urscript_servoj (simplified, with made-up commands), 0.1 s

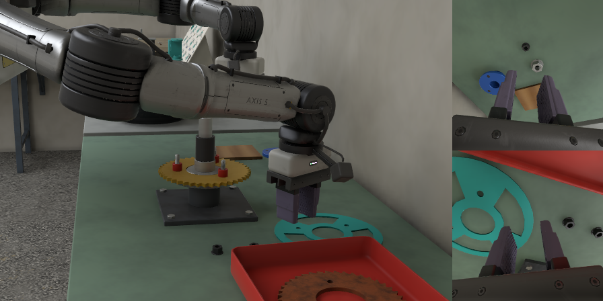R joints 74 44 -88 77 81 -79 -94, 602 -320 64, -1 1 -100, -80 -61 0, 34. L joints 87 21 -93 92 87 -86 -41, 534 44 162, 0 0 -100, -93 38 0, 30. Torso joints 372. Base. Camera 419 -1238 418, 7 96 -27, 100 -6 3
right: servoj([1.2984, 0.7689, -1.5322, 1.3489, 1.4193, -1.3827, -1.6321])
right: rq_move(164)
left: servoj([1.5188, 0.3721, -1.6245, 1.6104, 1.5191, -1.5020, -0.7180])
left: rq_move(174)
set_torso([0.372])
set_base([0.000, 0.000, 0.0000])

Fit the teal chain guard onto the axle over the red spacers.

right: servoj([1.2676, 0.7528, -1.5356, 1.3134, 1.3994, -1.3485, -1.6543])
left: servoj([1.5185, 0.3711, -1.6242, 1.6091, 1.5194, -1.5016, -0.7184])
